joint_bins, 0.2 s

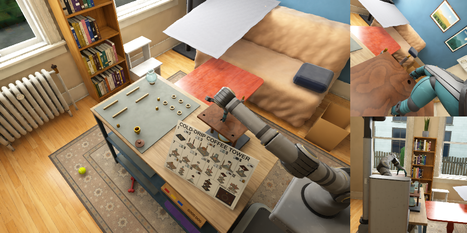R joints -48 54 -76 56 16 95 81, 541 28 357, 0 0 -100, -4 -100 0, 73, tips 13 -3 104, 17 82 105, 3 83 105. Torso joints 586. Base. Camera 279 642 1063, 47 -46 -75, -72 -70 -1

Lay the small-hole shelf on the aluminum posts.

148 126 131 125 127 120 116 183 128 128 128 128 128 128 128 128 128 128 128 128 128
